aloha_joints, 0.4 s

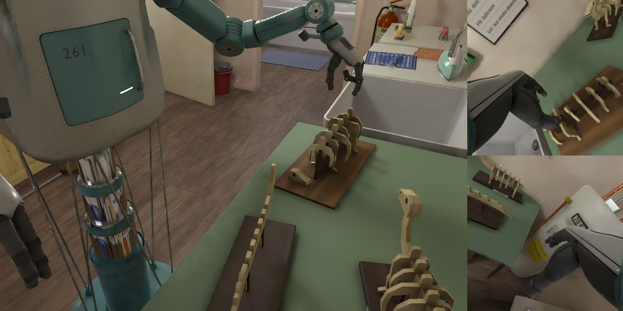R joints 10 42 0 133 36 -95 27, 401 -315 1098, 0 0 -100, 100 0 0, 96, tips 15 -12 123, 21 106 124, 4 106 125. L joints 10 47 21 92 50 -78 -8, 441 544 1066, 0 -1 -100, -100 -9 0, 35, tips 15 -12 124, 15 -80 125, 6 -43 74. Torso joints 457. Base. Camera 825 -382 1446, -55 64 -53, 76 65 0
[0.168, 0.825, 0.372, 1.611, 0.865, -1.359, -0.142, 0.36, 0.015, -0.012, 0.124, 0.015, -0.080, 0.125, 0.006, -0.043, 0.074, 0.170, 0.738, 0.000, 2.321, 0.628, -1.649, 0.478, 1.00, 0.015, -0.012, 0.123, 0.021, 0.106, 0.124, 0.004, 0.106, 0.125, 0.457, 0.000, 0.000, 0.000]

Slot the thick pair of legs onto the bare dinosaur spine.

[0.198, 0.797, 0.340, 1.364, 0.862, -1.186, -0.300, 0.23, 0.015, -0.018, 0.124, 0.015, -0.071, 0.125, 0.006, -0.043, 0.074, 0.169, 0.739, 0.000, 2.321, 0.628, -1.649, 0.478, 1.00, 0.015, -0.012, 0.123, 0.021, 0.106, 0.124, 0.004, 0.106, 0.125, 0.457, 0.000, 0.000, 0.000]
